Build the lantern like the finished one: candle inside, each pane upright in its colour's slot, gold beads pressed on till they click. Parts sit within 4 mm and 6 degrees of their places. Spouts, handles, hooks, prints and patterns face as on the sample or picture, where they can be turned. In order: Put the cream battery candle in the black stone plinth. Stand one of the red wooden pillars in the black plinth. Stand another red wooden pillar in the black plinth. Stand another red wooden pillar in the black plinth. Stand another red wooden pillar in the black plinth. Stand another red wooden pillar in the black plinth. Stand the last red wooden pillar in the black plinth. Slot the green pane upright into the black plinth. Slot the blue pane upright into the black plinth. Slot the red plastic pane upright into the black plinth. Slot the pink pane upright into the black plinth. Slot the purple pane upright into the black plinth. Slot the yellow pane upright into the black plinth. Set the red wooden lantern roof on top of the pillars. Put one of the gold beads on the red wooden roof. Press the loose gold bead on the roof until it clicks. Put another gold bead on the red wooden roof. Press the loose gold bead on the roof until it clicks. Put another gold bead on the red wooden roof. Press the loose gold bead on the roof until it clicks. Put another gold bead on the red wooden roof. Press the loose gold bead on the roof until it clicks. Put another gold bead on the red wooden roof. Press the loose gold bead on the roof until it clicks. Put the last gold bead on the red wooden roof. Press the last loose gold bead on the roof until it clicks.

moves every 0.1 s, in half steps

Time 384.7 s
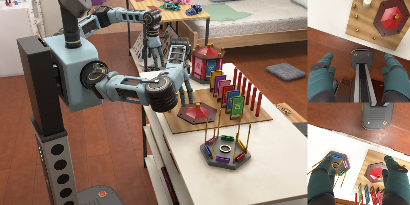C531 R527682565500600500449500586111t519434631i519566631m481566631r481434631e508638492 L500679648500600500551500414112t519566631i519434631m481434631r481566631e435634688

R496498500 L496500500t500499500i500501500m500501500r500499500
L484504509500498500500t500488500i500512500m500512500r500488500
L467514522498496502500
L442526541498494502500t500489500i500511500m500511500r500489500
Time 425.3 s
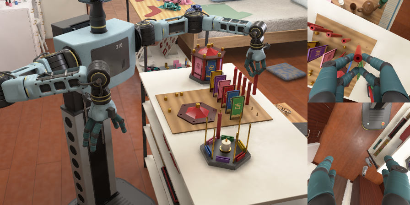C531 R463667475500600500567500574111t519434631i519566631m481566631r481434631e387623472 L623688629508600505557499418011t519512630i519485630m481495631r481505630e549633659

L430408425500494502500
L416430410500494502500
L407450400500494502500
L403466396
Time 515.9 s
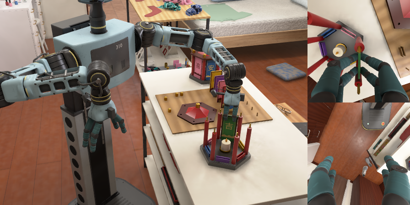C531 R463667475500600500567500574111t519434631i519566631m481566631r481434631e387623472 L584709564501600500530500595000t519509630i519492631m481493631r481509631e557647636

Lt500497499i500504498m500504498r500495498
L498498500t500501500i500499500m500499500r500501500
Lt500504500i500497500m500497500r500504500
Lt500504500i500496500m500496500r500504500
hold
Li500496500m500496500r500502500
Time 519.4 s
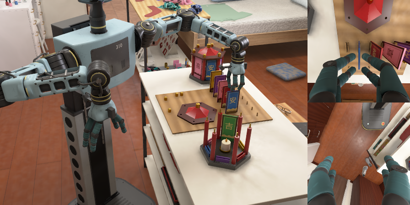C531 R463667475500600500567500574111t519434631i519566631m481566631r481434631e387623472 L601705626500600500479500598013t519514631i519486631m481486631r481514631e540635671

L496532506
L496540506
L496538506
L498526502500498500500
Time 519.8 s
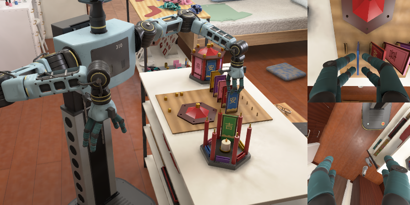C531 R463667475500600500567500574111t519434631i519566631m481566631r481434631e387623472 L600711627500600500479500598013t519514631i519486631m481486631r481514631e540635670

L498518502
L498510500
hold
hold
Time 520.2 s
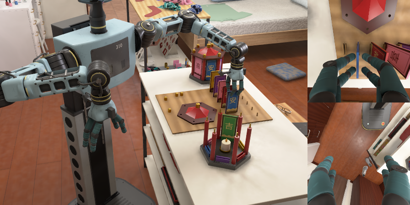C531 R463667475500600500567500574111t519434631i519566631m481566631r481434631e387623472 L601713627500600500478500598013t519514631i519486631m481486631r481514631e541636670

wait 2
L498500498t500494500i500505500m500505500r500496500
L498500496
L498500496t500494500m500505500r500496500
Lt500494500i500505500m500505500r500495500
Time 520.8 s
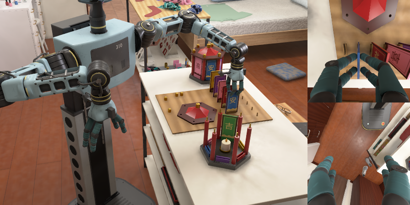C531 R463667475500600500567500574111t519434631i519566631m481566631r481434631e387623472 L601713627500600500478500598004t519509632i519489631m481490631r481511631e541636670

Lt500499500i500502500m500505500
Li500499500m500501500r500495500
Lt500495498i500505498m500506498r500496499
L498500500t500488495i500514494m500514493r500488494
Lt500484492i500522489m500522488r500481489
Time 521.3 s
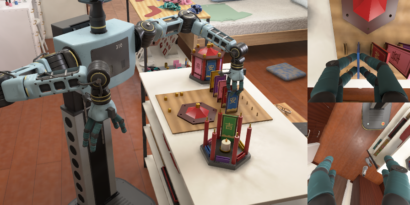C531 R463667475500600500567500574111t519434631i519566631m481566631r481434631e387623472 L601713627500600500478500598000t519507631i519491631m481491632r481508631e541636670

Lt500484492i500523488m500524487r500479488
Lm500523487
L498494500r500481489
L498474500
L498446500500502500500
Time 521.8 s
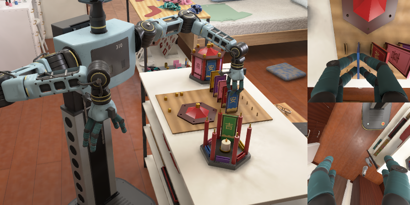C531 R463667475500600500567500574111t519434631i519566631m481566631r481434631e387623472 L601712626500600500478500598000t519506631i519491631m481492631r481507631e541636670

L496418494500514500500
L491400488500528500500
L483394473500540500500
L476396457500546500500
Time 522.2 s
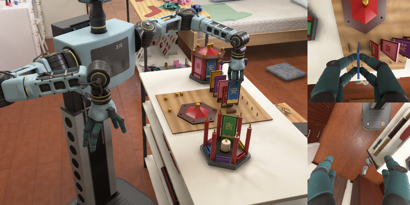C531 R463667475500600500567500574111t519434631i519566631m481566631r481434631e387623472 L599696624500600500493500600000t519506631i519491631m481492631r481507631e539634671

L469406439500550500500
L462416426502550500500
L456428416502550500500
L454438410500550500500
